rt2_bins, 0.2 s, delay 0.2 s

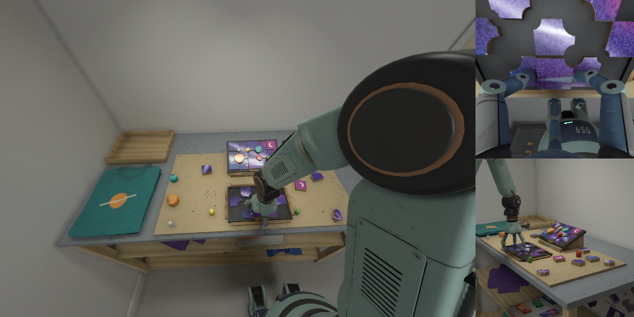R 315 94 46, 1 -1 -100, -49 -87 1, 71, tips 0 -44 147, 38 22 147, -37 22 146. Base. Camera 52 205 678, 68 -4 -74, -6 -100 0

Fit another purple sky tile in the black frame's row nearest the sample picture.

0 138 109 133 128 128 132 120 128 128 128 128 128 128 128 128 128 128 128 128
